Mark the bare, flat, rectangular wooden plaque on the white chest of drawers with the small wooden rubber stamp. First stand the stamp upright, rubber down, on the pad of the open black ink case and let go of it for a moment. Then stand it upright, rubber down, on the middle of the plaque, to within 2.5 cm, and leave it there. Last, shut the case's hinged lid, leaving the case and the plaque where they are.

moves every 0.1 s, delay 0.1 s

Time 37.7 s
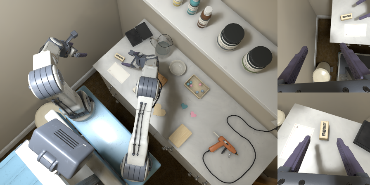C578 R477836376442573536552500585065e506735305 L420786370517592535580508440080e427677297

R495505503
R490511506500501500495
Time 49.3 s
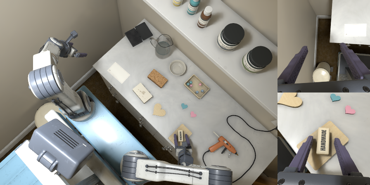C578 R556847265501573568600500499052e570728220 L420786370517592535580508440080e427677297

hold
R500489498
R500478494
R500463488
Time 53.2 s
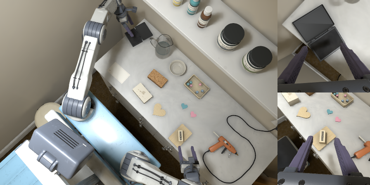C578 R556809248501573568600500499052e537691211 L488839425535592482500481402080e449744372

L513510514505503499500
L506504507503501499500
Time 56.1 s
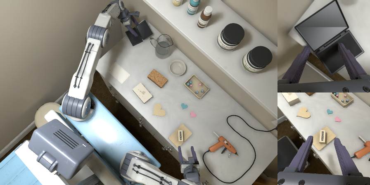C578 R556809248501573568600500499052e537691211 L494849429543590494495496400068e450753373

L495502496516493489500
L494503496515492489494
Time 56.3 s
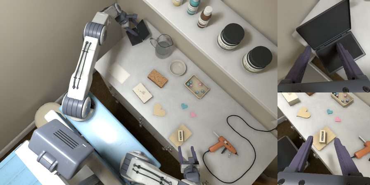C578 R556809248501573568600500499052e537692211 L494848429549587503498505400061e448746372

L493503495513490489500
L492503496512489489496
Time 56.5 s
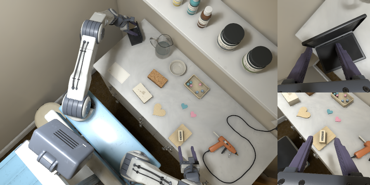C578 R556809248501573568600500499052e537692211 L493847428556582513504513401056e447741372

L491504496510488489500
L491505497508488490495
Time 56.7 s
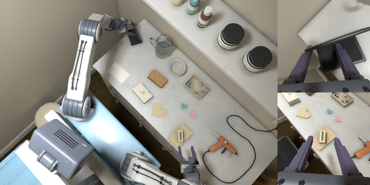C578 R556809248501573568600500499052e537691211 L492847428561576522512519402055e445738372

L493505498506489492500
L494506498505492495500
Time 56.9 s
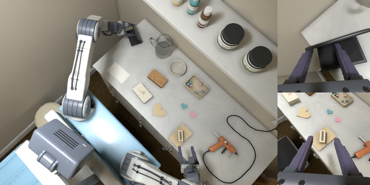C578 R556809248501573568600500499052e537691211 L491846427565570530521521405052e443738372

hold
hold
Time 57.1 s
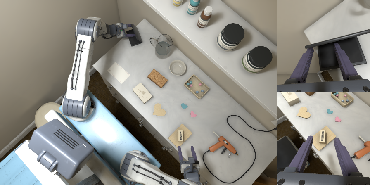C578 R556809248501573568600500499052e537691211 L490846427566566535527522406050e442738372

hold
hold
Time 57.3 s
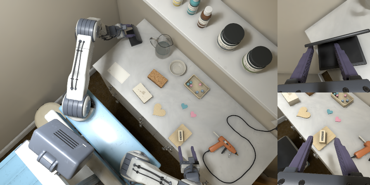C578 R556809248501573568600500499052e537691211 L490846427566565537529523407050e442739372

R500500500 L497498499500499502503
L494491499500499502512
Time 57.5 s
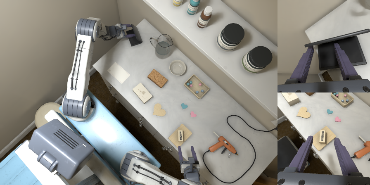C578 R556809248501573568600500499052e537691211 L490846427566565537529523407050e442739372

L485483498498500501500
L475477496496501499507
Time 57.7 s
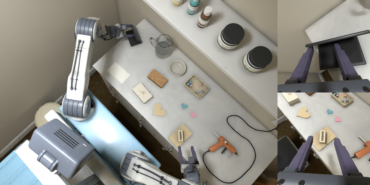C578 R556809248501573568600500499052e537692211 L489845427565566537529523407050e442737372

L468473490492501497500
L471469485488501496490
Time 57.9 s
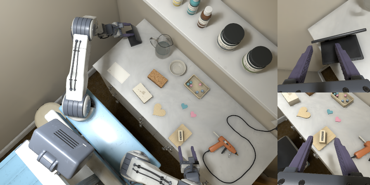C578 R556809248501573568600500499052e537691211 L484841426566566535529520407057e439734371

R500500500 L487463482486501495500
L506460483486501495486
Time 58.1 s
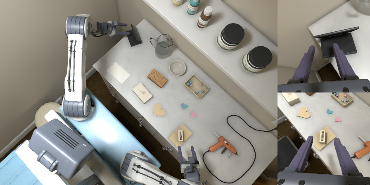C578 R556809248501573568600500499052e537691211 L479835423568567530529513405044e434729370

L526469489490501496500
R500500500 L538481496494500498488
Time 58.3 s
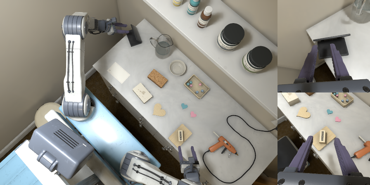C578 R556809248501573568600500499052e537691211 L482826420570567523529503404030e434721366

L544494503497500499500
L544501506499500499497
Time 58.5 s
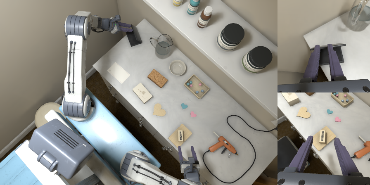C578 R556809248501573568600500499052e537691211 L487825420571567522529501404018e436721366

L533512505
L519521503
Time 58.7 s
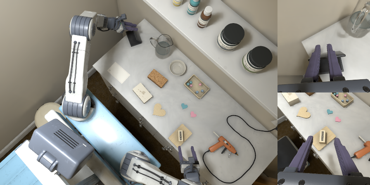C578 R556809248501573568600500499052e537691211 L495825421571567521529500404015e441722366

L501523499
L488521496
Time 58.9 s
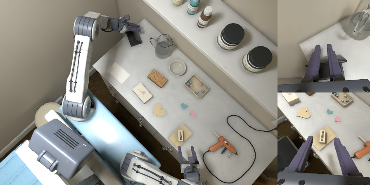C578 R556809248501573568600500499052e537691211 L498829421571567521529500404015e444725367

L479519494
L476521493
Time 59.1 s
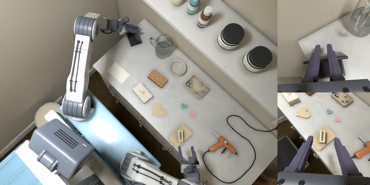C578 R556809248501573568600500499052e537691211 L495833420571567521529500404015e443728368

L477524493
L479526493
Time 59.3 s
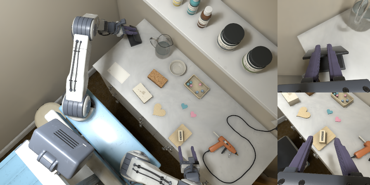C578 R556809248501573568600500499052e537691211 L491836419571567522529500404015e441730369

L484524494
L489521496
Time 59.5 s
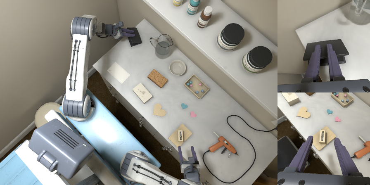C578 R556809248501573568600500499052e537691211 L488841418571567521529500404015e439733371

L493517498
L495513499
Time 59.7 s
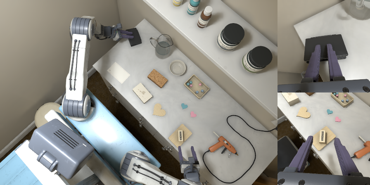C578 R556809248501573568600500499052e537691211 L486845417571567521529500404015e437735372

L497508499
hold
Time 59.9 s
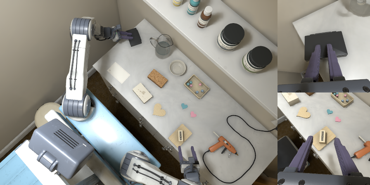C578 R556809248501573568600500499052e537691211 L485847417572566521529500404015e437738373

hold
hold
